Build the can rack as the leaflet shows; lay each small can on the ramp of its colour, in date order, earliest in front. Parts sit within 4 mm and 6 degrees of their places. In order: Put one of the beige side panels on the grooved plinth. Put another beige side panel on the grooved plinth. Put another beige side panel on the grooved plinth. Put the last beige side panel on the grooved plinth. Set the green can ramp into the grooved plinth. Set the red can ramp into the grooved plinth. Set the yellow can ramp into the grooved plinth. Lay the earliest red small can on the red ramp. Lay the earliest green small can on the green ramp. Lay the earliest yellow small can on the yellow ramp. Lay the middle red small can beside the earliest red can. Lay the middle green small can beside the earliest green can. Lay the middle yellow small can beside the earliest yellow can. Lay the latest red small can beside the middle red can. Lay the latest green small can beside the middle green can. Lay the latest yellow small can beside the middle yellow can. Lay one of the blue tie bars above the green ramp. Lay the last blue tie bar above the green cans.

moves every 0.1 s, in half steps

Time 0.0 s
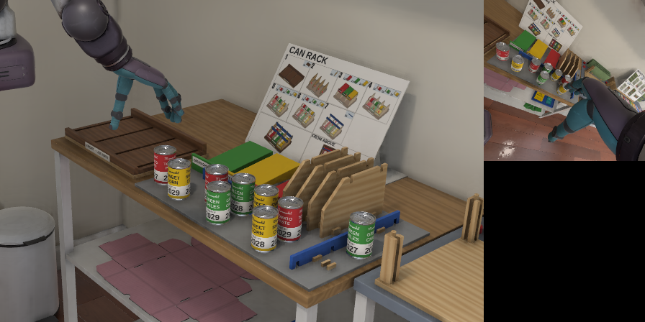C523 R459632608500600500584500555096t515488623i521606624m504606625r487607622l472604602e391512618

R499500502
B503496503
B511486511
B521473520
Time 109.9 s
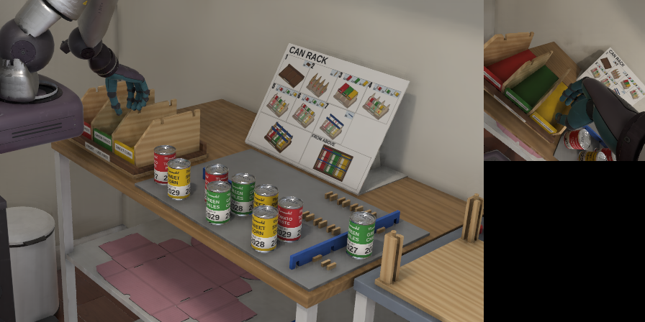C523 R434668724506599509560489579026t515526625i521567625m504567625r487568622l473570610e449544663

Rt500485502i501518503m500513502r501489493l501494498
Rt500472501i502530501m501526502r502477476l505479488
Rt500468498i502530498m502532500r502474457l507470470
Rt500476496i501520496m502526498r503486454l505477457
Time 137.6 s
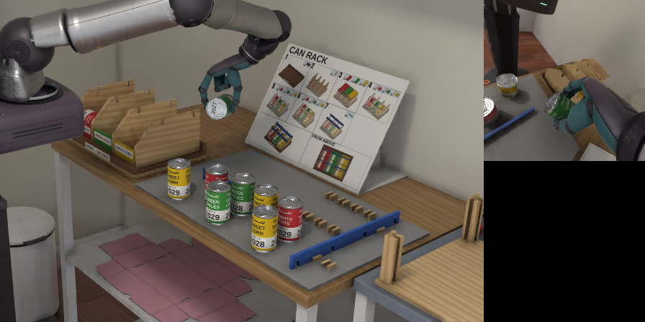C523 R490661718493599487404497527048t515514624i524576625m507577626r490543556l478542551e477584650

R383470550505448512500
R378488553507444514500
R375500553507444514500
R375502553507444514500
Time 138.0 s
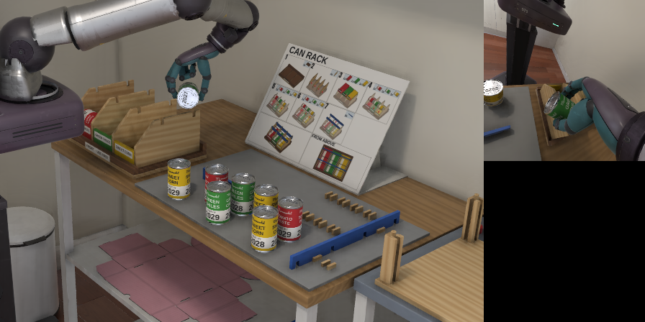C523 R469659728490599487401489494048t515514624i524576625m507577626r490543556l478542551e476583659

R375502553507444514500
R375502553507444514500e492520583
R375502553508444512500e490526589
R376502552506444511500
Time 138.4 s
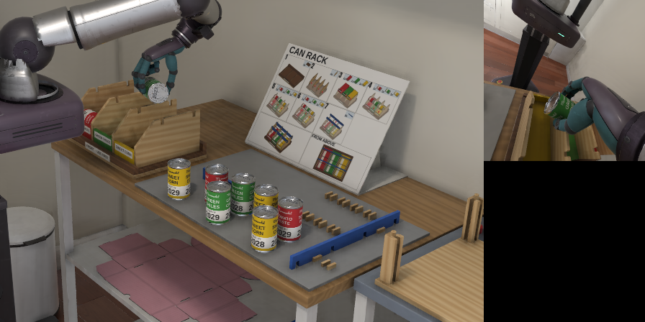C523 R448660737487598487410483461048t515514624i524576625m507577626r490543556l478542551e475586673

R380502550506448511500
R391504546506452511500
R420514532505464510500
R450520518503478505500
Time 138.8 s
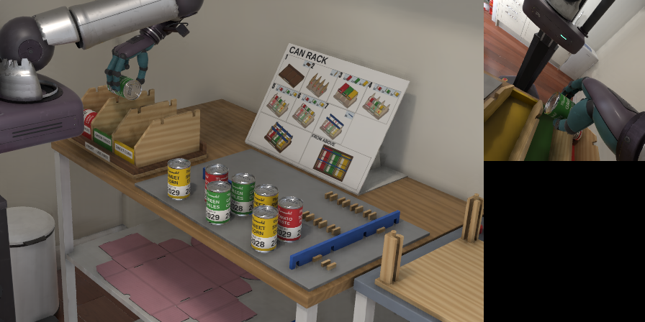C523 R431661745485598486425479438048t515514624i524576625m507577626r490543556l478542551e471589688

R478518507
R492508501502496501500
hold
R500498497
hold
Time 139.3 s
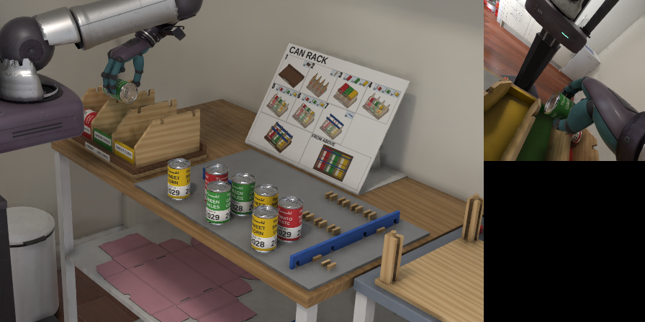C523 R429663746484598486427479435048t515514624i524576625m507577626r490543556l478542551e470591691

Rt504531493
hold
R501498496
R502498494
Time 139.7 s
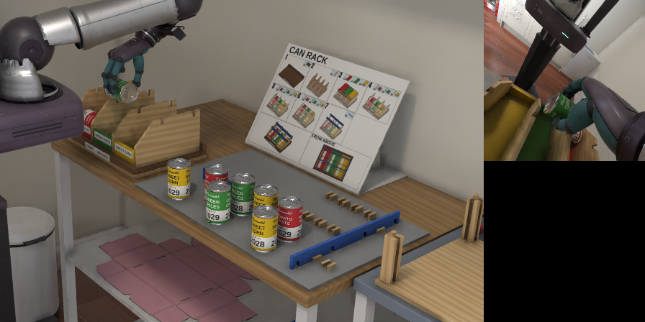C523 R429663746484598486427479435048t516513625i524576625m507576626r490543556l478542551e470591691

hold
hold
hold
R497512497505500504500
R495528496508500507500
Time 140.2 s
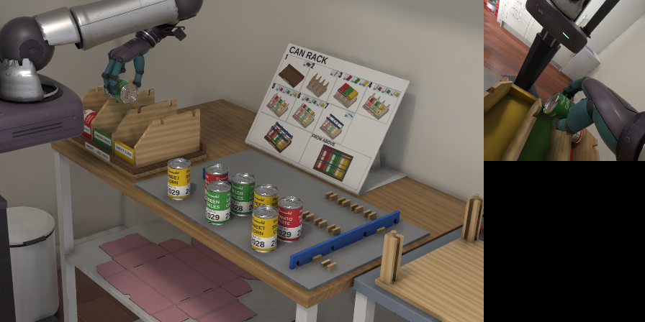C523 R429664745484598487427479435048t516513625i524576625m507576626r490543556l478542551e470592691

R495548496508500507500
R498562496
R498572496
R500574497e502552513
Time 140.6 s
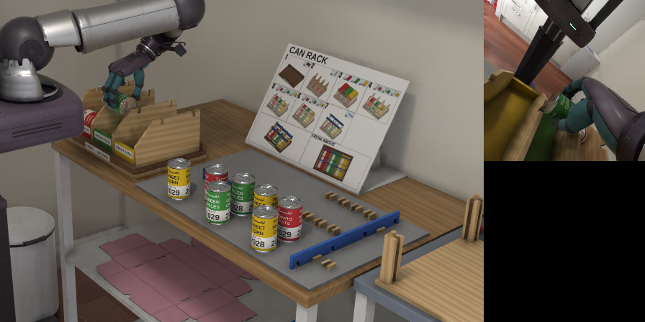C523 R429674745481598490427479435048t517513625i524576625m507576626r490543556l478542551e471597691

R500572497
R500568497t501531493
R500556497
R500542497
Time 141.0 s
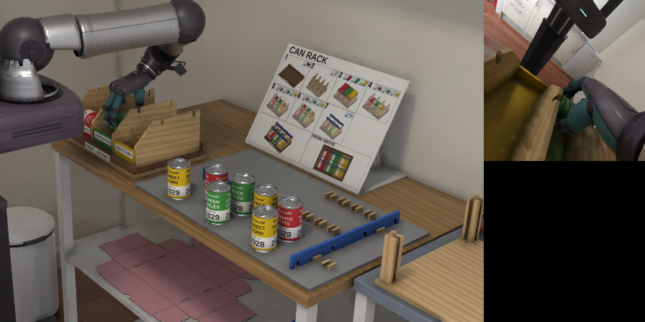C523 R429686745481598490427479435048t516513624i524576625m507576626r490543556l478542551e471605693

R500532497
R498524499
R498516499
R500506497
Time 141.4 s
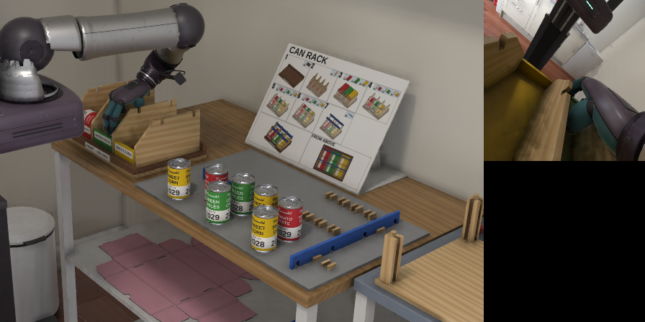C523 R428692745481598490427479435048t516513624i524576625m507576626r490543556l478542551e471608694

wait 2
Rt501516498i499492499m499492498
R500496497t501500500i500499500m500499500
Rt500498500i500502500m500502500
R500494497t500496500i500504500m500504500
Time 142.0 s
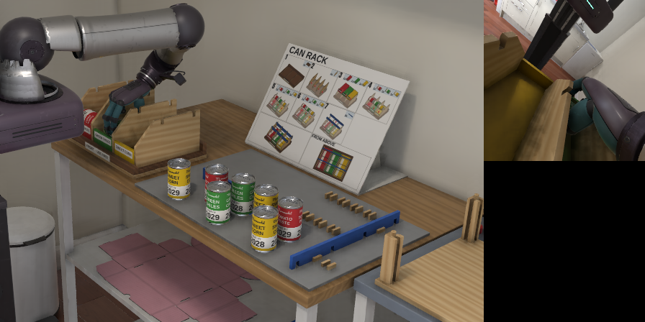C523 R428692745481598490427479435051t516511625i524577626m507577626r490543556l478542551e471608694

R497486495t500493500i500509500m500511500r500499502l500499501
R494478492t499494500i500508500m500509499r500498504l501497503
R491472489t499498500i500505500m500505499r500499503l500499504
R488468487t499502500r500499506l501499503
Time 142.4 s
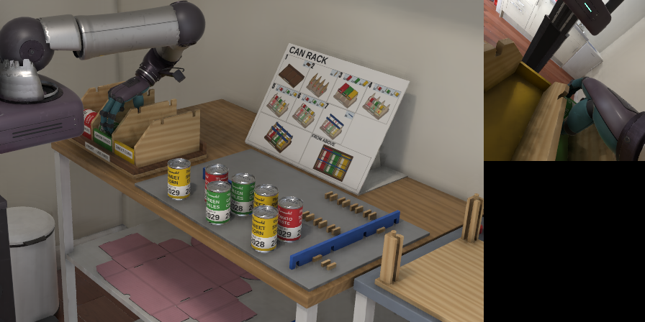C523 R428689744481598490427479435066t515505625i524586626m507587625r490541559l478539554e471606693

R491452489m500499500l500501504
R492432493r500499505l501499504
R498404496r500500502l501499504
R505386491500504500500r500500502e505440467
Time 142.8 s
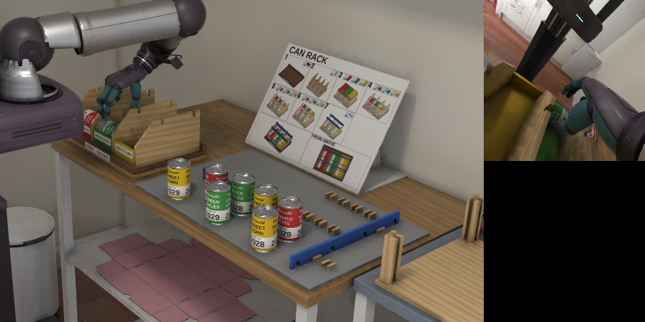C523 R426678743481598490427479435064t515507625i524586626m507586625r490540565l479539558e472599691

R525386471498520499500r500500501l500500501
R547402448497540497500
R571436424494560495500
R584468411494572495500
